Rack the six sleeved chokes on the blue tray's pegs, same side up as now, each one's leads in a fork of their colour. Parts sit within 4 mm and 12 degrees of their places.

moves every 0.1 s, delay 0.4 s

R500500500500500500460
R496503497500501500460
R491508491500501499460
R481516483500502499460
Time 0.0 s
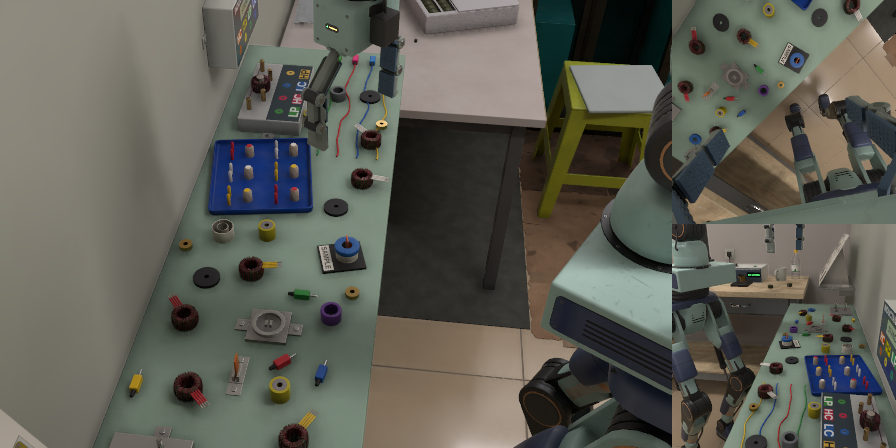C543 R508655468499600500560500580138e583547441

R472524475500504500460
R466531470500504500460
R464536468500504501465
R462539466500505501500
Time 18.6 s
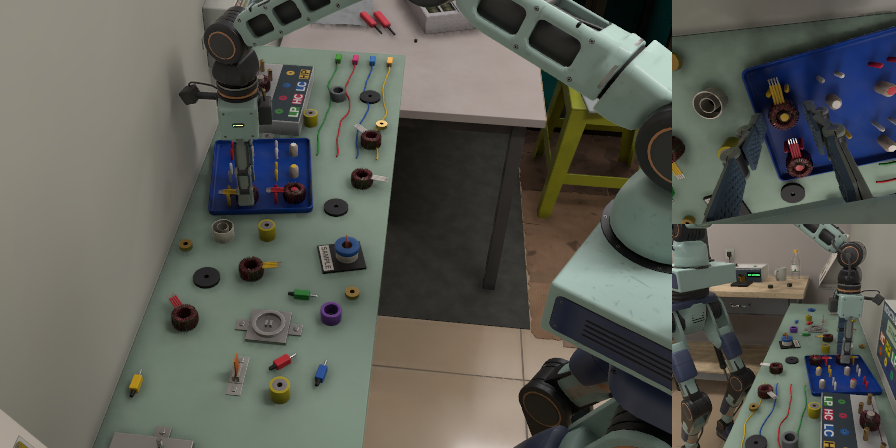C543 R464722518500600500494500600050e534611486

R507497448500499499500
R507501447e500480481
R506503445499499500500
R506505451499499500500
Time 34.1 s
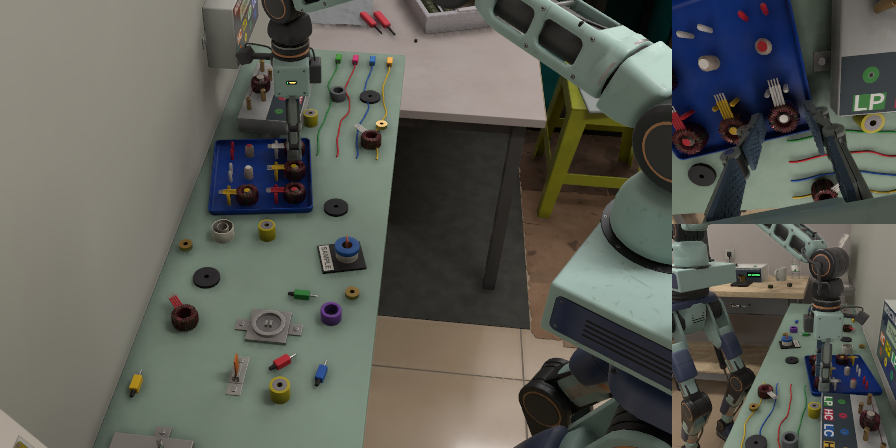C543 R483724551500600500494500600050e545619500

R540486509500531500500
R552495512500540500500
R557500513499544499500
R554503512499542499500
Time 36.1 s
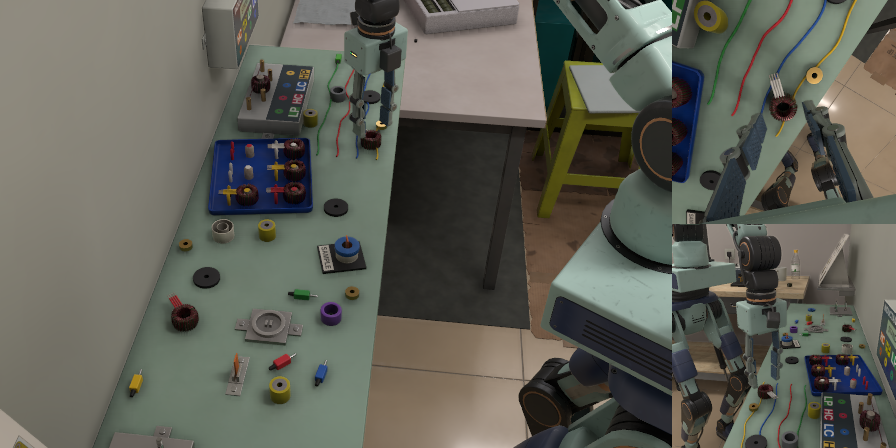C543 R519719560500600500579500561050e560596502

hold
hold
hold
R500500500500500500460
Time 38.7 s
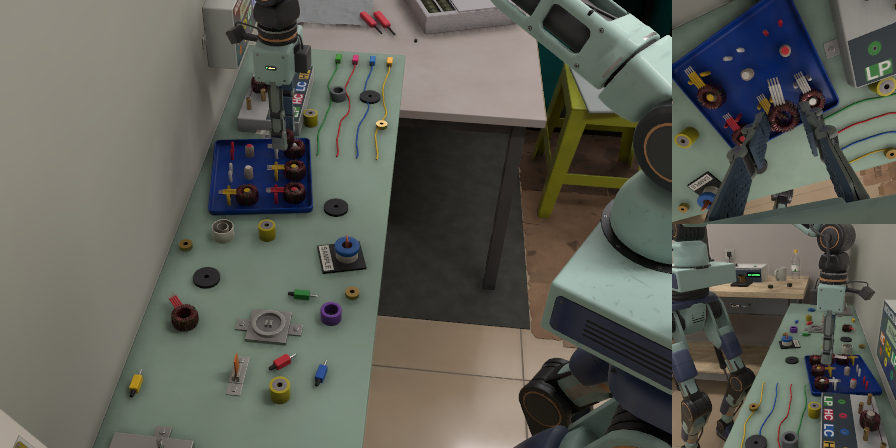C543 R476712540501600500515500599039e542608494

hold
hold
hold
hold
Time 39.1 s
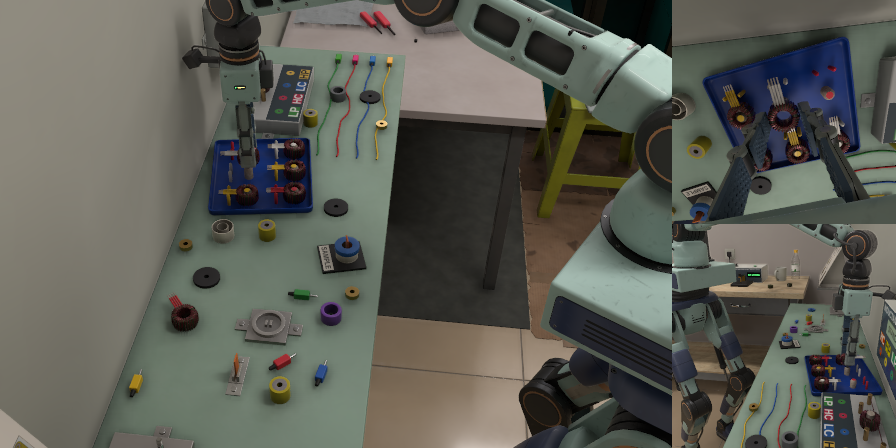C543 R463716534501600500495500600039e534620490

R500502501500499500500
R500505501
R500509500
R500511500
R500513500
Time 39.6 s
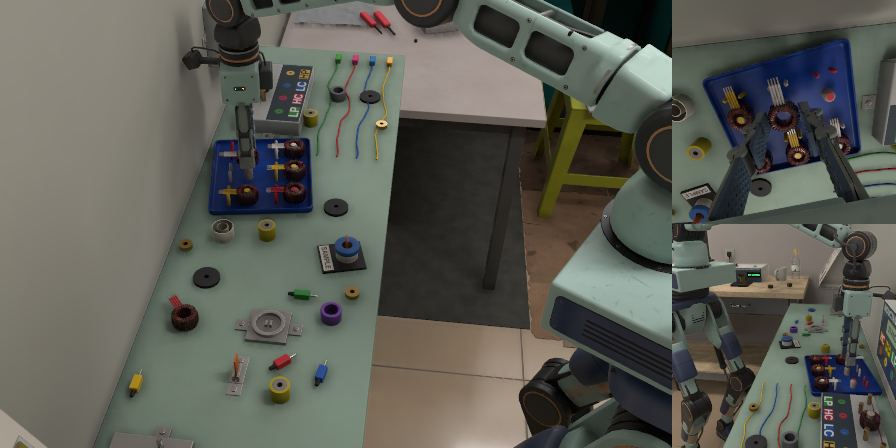C543 R463717534500600500495500600039e535620490

R500512500
R500508500
R500506500
hold
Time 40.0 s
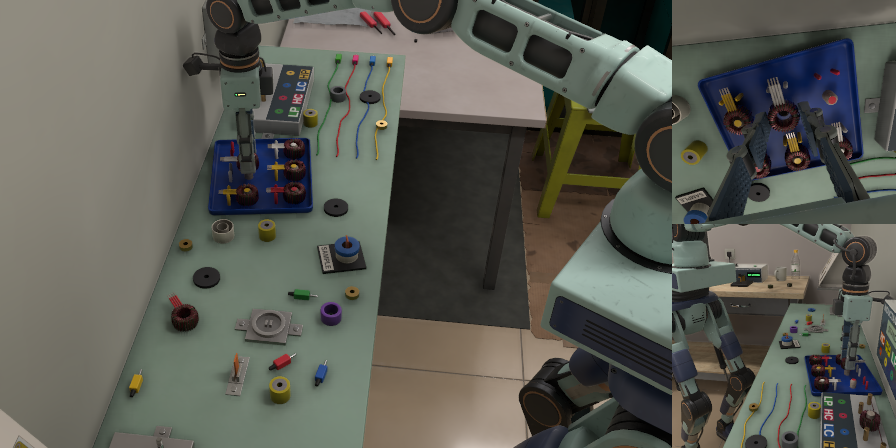C543 R463720534500600500494500600039e534623490

hold
hold
R500500500500500500510
hold
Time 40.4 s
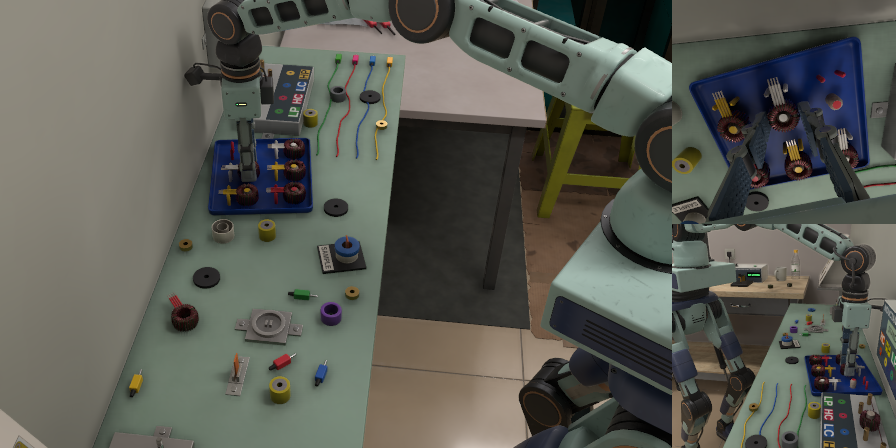C543 R463724534500600500494500600039e534626490

hold
hold
R500496500
R500489500500500501500
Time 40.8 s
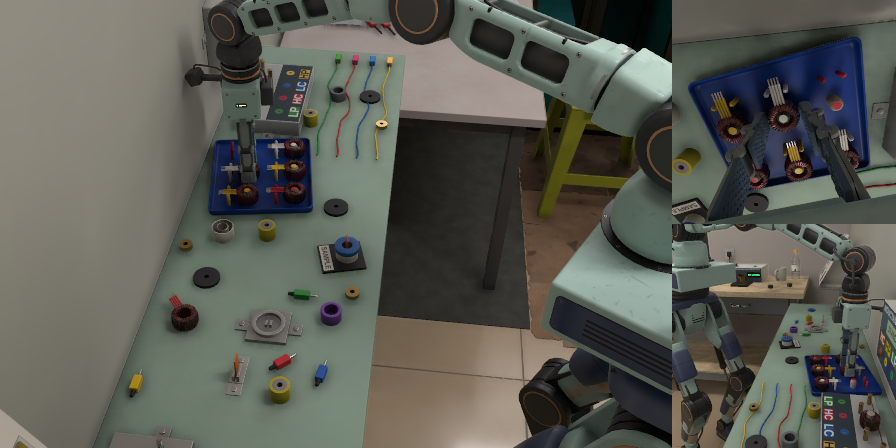C543 R463725534500600500494500600046e534626490

R499480496500501501500
R498474488500504502500
R495474475500508503500
R493480461500513503500
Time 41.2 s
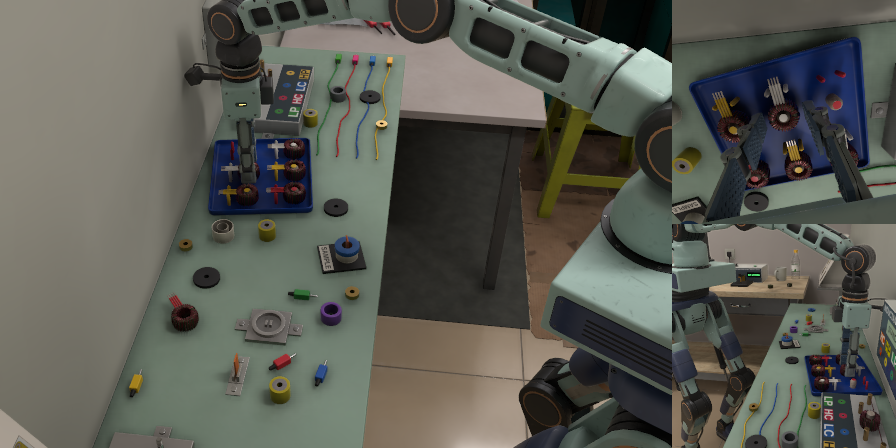C543 R463723534500600500494500600049e534626490

R491489449500517503500
R489496443500520504500
R489499441501521504500
R489500440501521504500
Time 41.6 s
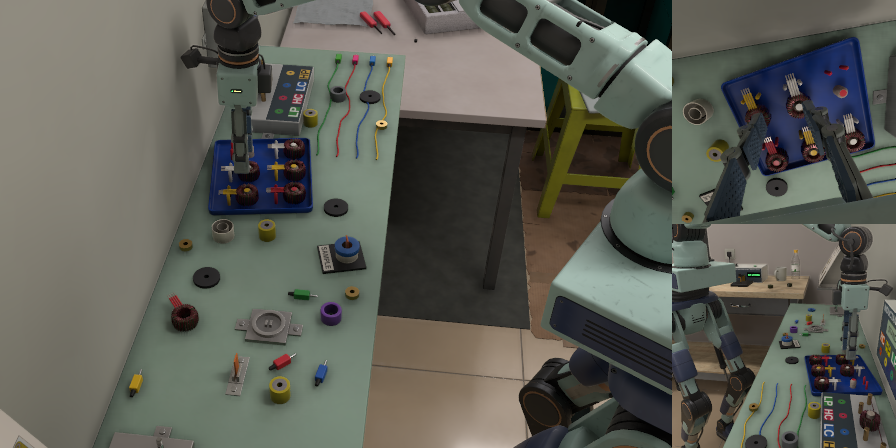C543 R462713527496600501503500600049e536612489

R489500440502520504500
R489499442502520504500
R488500440503521505500
R489502442503521504500
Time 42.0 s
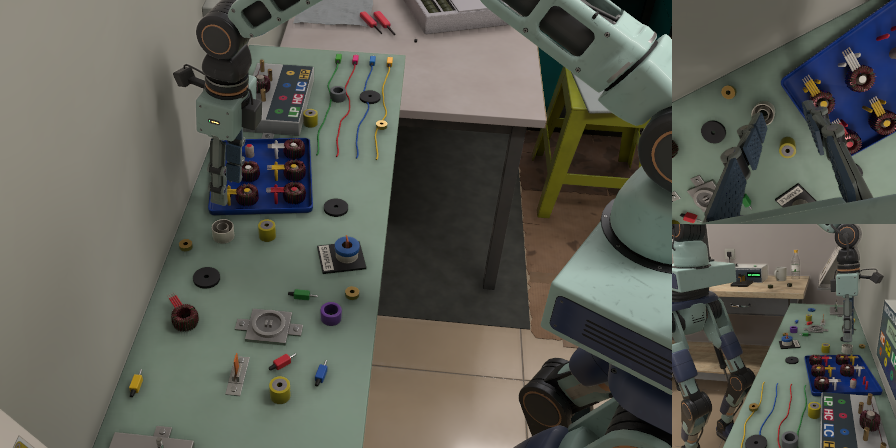C543 R457711501490599504532500595049e534596476

R489505440503521503500
R489507442503521503500
R491509448503518502500
R493509459502514502500
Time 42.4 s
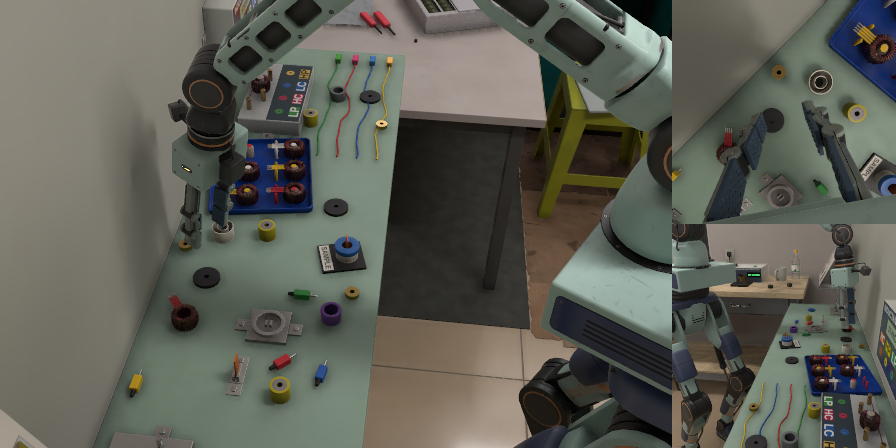C543 R452711476485598511560500580049e530588456

R495508474502509501500
R498506488501505501500
R499504497
hold
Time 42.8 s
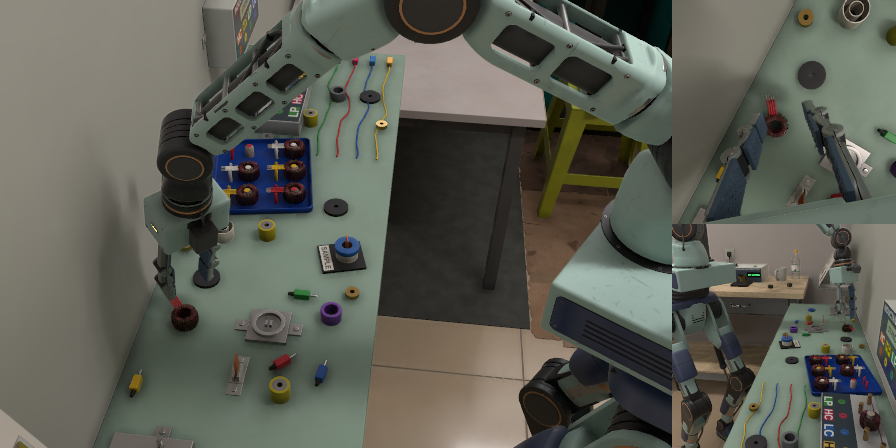C543 R448714452486597520580500560049e525590432

hold
hold
R500504501
R500509501
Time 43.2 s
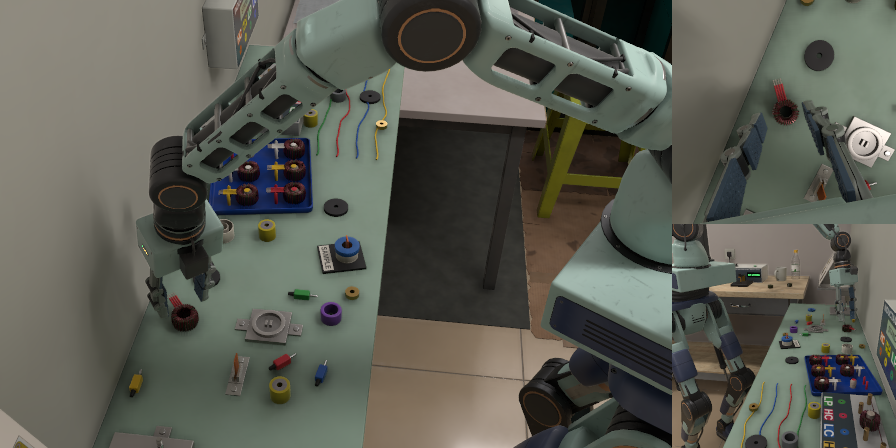C543 R447717447486597522584500554049e524593424

R500515500
R500517500
R500516500
R500512500
hold
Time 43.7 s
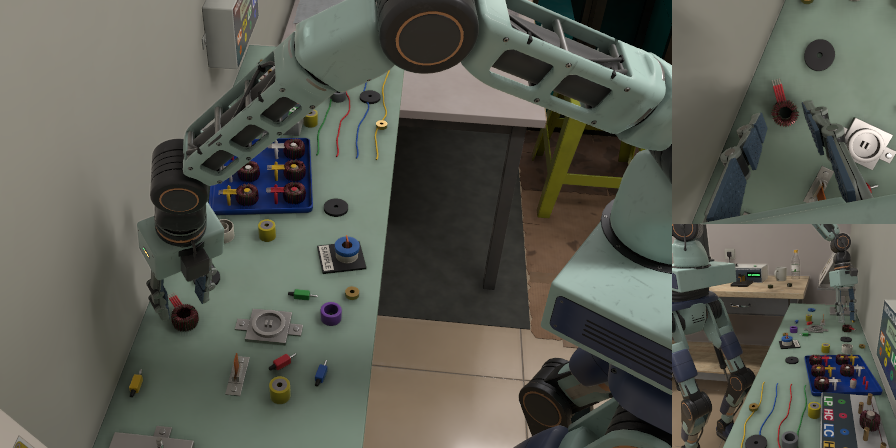C543 R447719447486597522584500555049e523594424

hold
R500500500
hold
R500500500500500500460
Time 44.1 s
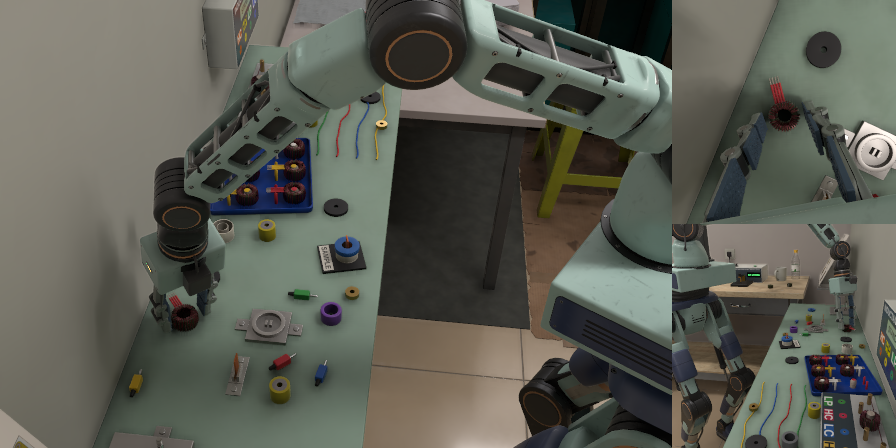C543 R447725447486597522584500555049e521598424

R500500500500500500460
R500500500500500500460
R500500500500500500460
R500500500500500500490
R500500500500500500490
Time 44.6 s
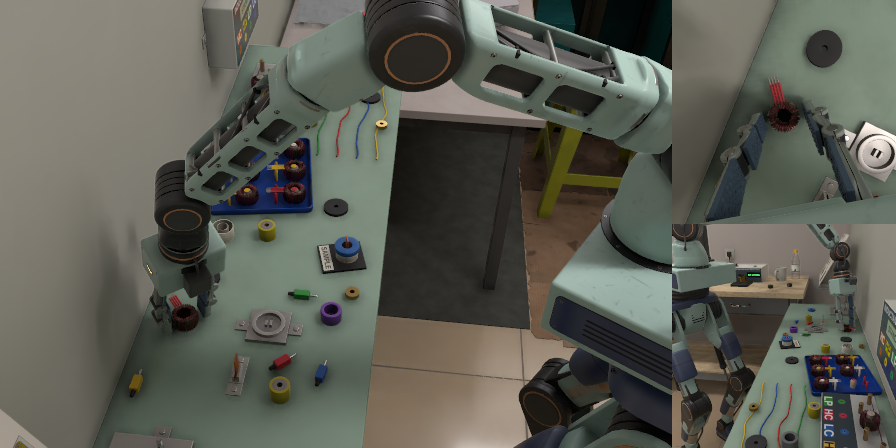C543 R447726447486597522584500555049e521598424

R500499500500500500490
R500493500
R500484501
R501473504500499500500
R502466510500497500500
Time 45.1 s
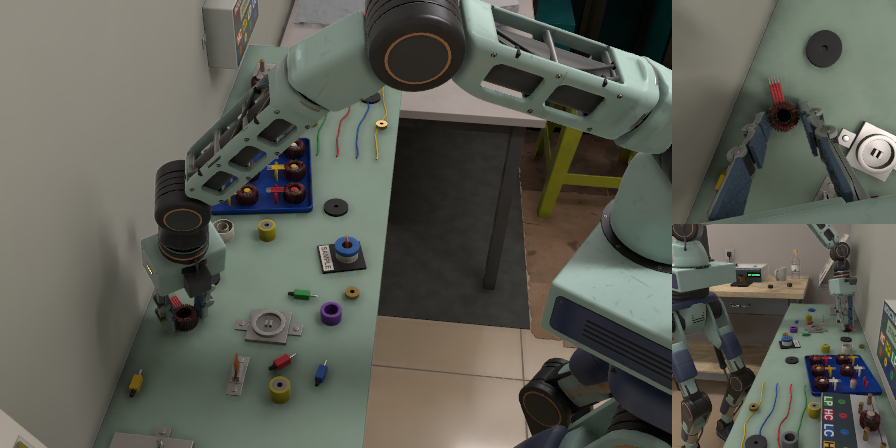C543 R447726447486597521584500555039e521598424

R504467525500492499500
R507473542500488499500
R509485554500485500500
R510494561500483500500
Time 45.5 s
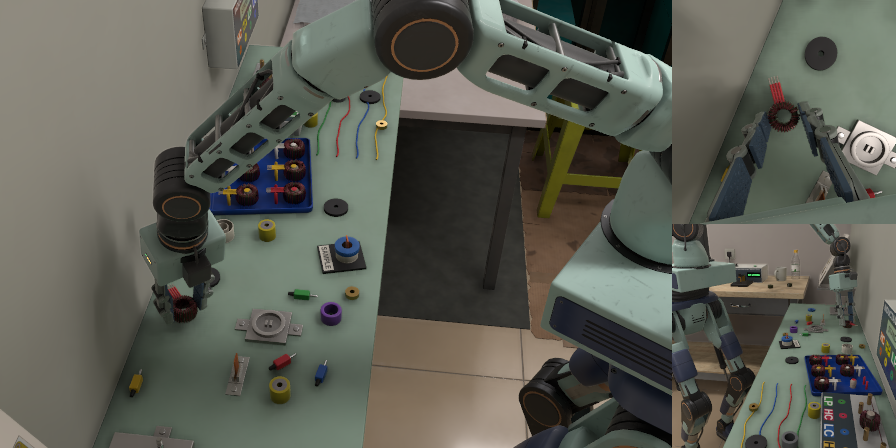C543 R447719448485597521583500555039e523594425

R511499564500481500500
R510499563499481500500
R510499562499482500500e517505560
R511500564500482500500
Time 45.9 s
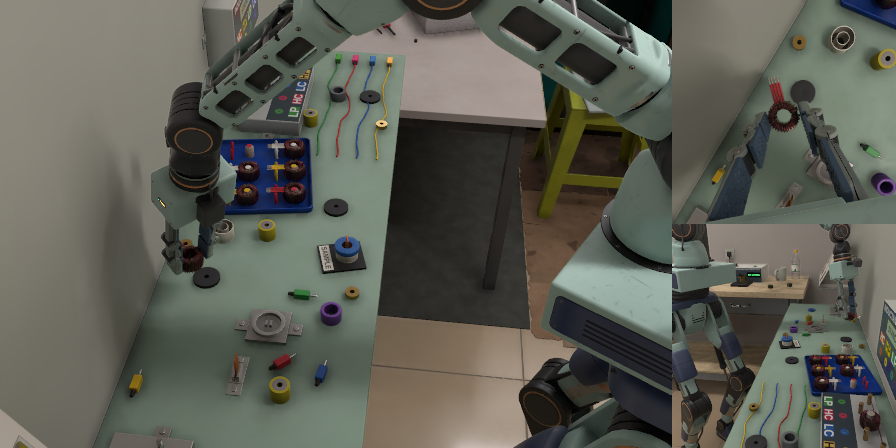C543 R450708464482597519573500568039e528584437

R510500564500481501500
R510501563500481501500
R511504563500482501500
R511507564500482501500
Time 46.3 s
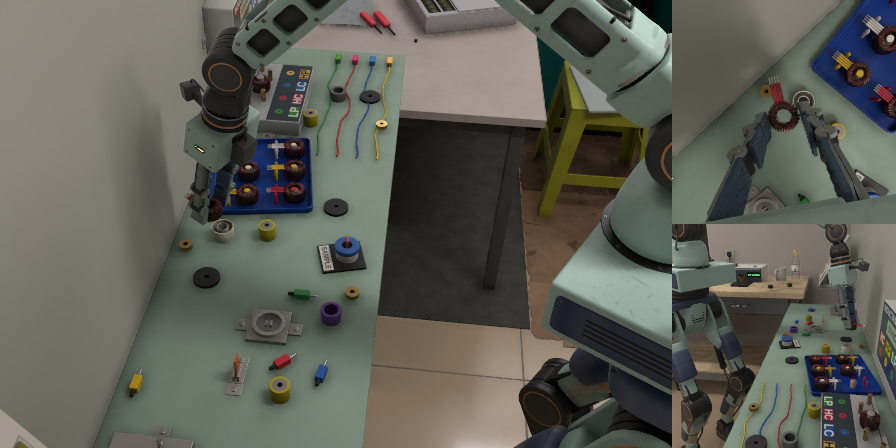C543 R454708491479597513551500586039e534584462

R510510563501481501500
R510512559501482501500
R509513550501486500500
R506512537501490500500
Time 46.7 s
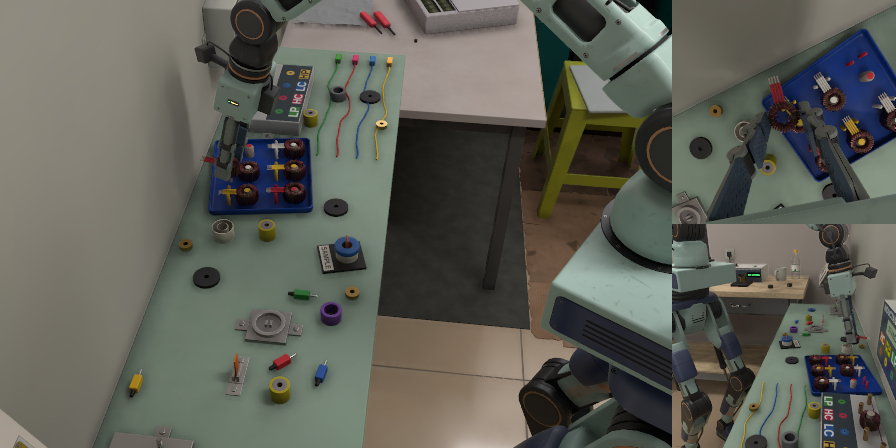C543 R459709519475597506526500597039e543592485

R502508520501494501500
R500505507
hold
hold
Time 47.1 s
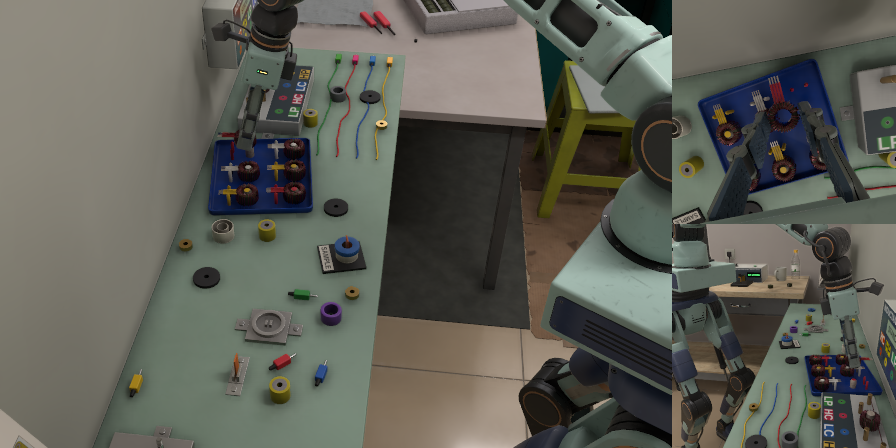C543 R463714545475597499500501600039e549611501

R500499500
hold
R500500500
R500502500500499500500
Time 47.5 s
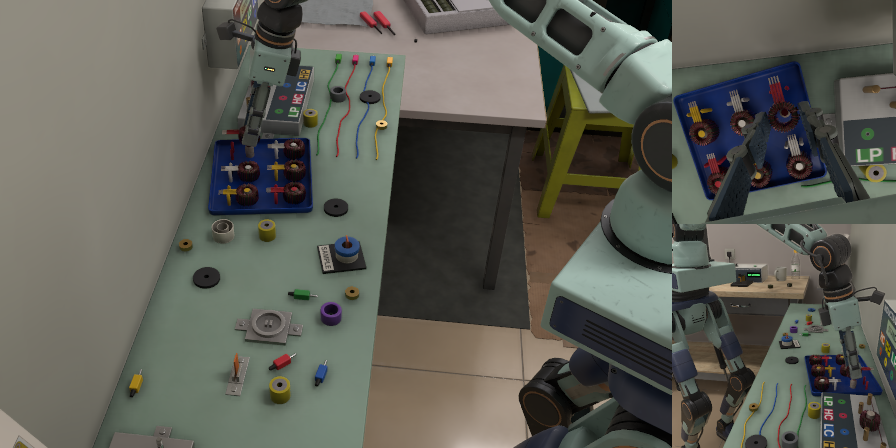C543 R464717550474597499495500600039e549617503

R500505500
R500508500
R500511500
R500513500
R500513500
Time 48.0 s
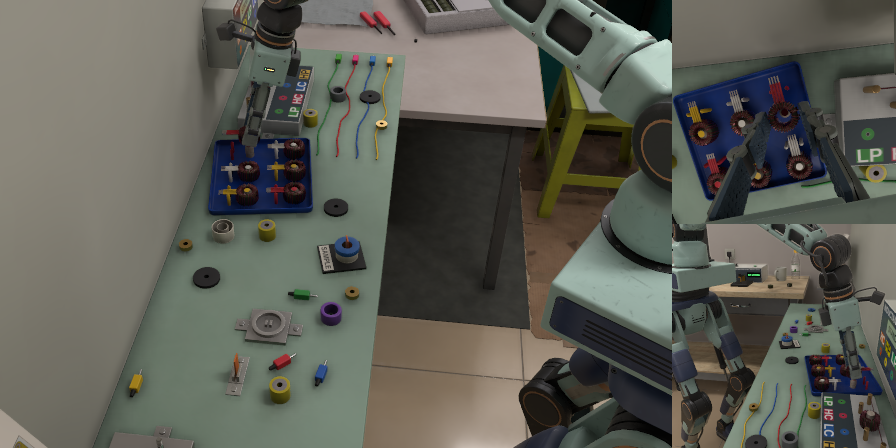C543 R464717550474597499495500600039e549618503

R500509500
R500506500
hold
hold
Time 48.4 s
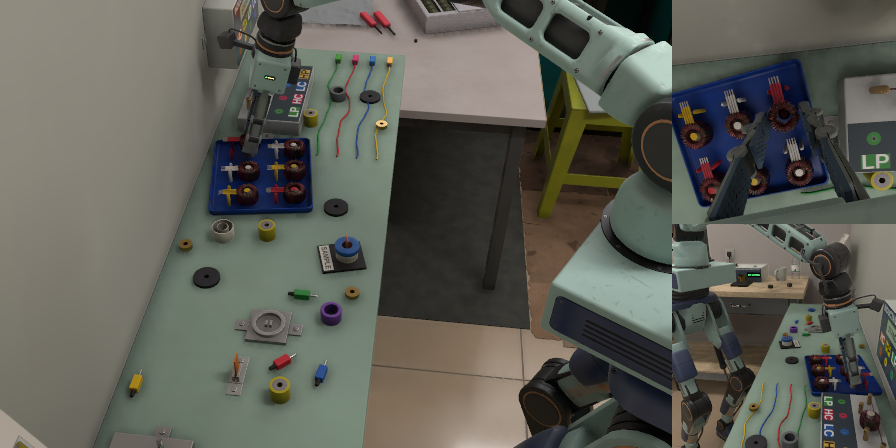C543 R464722550474597498494500600039e548621503

R500499500
hold
R500500500500500500511
hold
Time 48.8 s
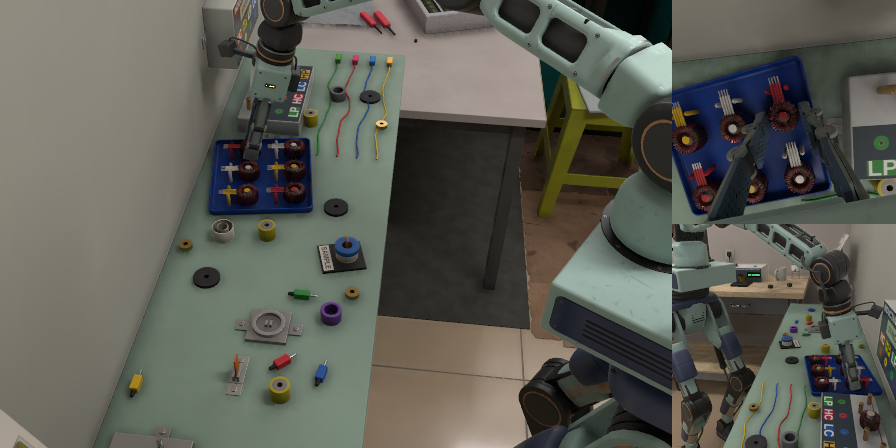C543 R464725550474597498494500600039e547623503

hold
R500500500
R500499500
R500491500
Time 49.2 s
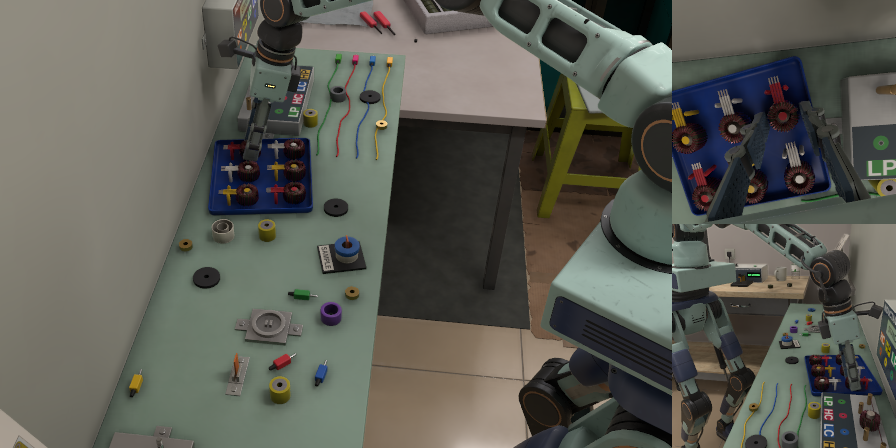C543 R464725550474597499494500600047e547623503

R500481501
R503468500
R508457499
R520452497
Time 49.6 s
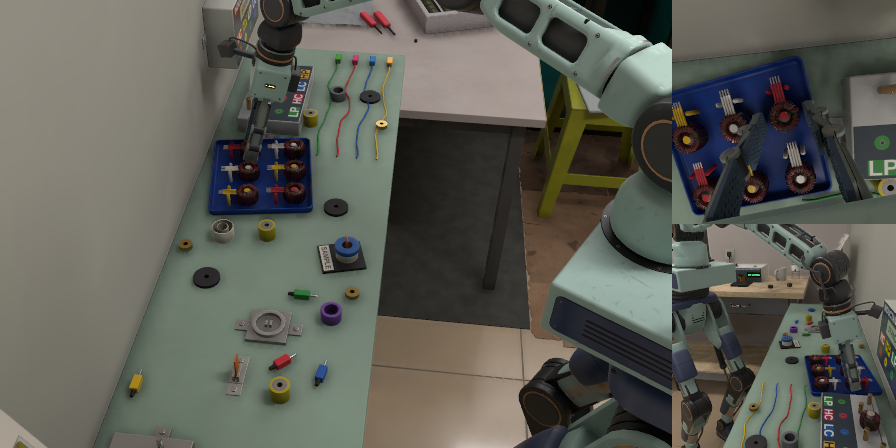C543 R464724550474597498494500600050e547623503

R531454496
R532463496
R525476497
R514489498
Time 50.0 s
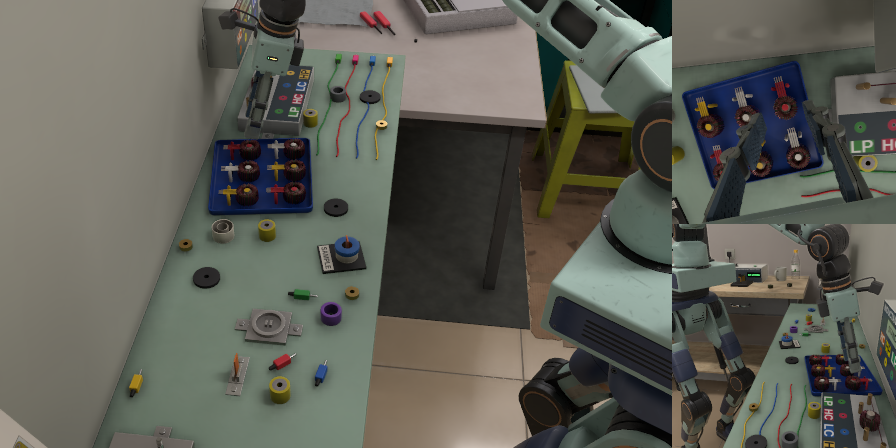C543 R466709550474596499494499600050e550612503

hold
hold
hold
R500500500
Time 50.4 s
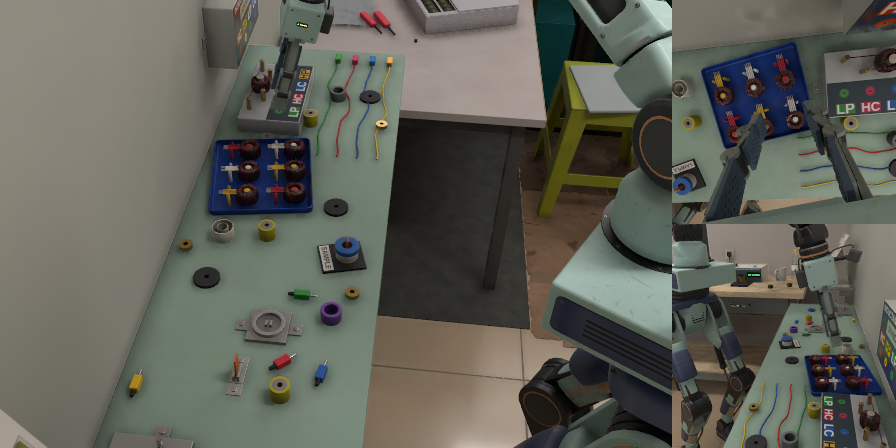C543 R479695548473596499494499600050e562593502

hold
hold
hold
hold
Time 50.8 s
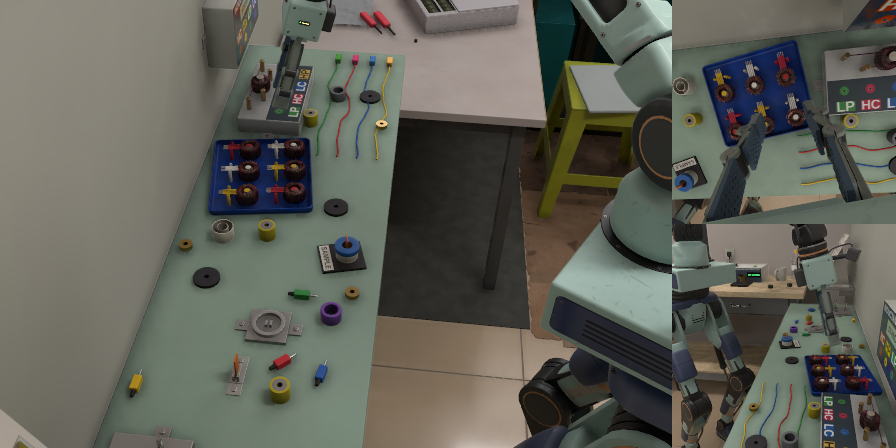C543 R479695548474597499494500600050e562593502

hold
hold
hold
hold
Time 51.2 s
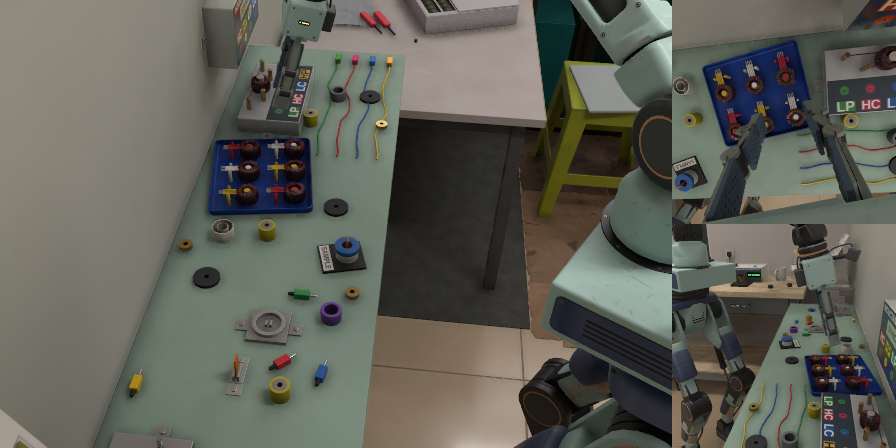C543 R479695548474597499494500600050e562593502

hold
hold
hold
hold
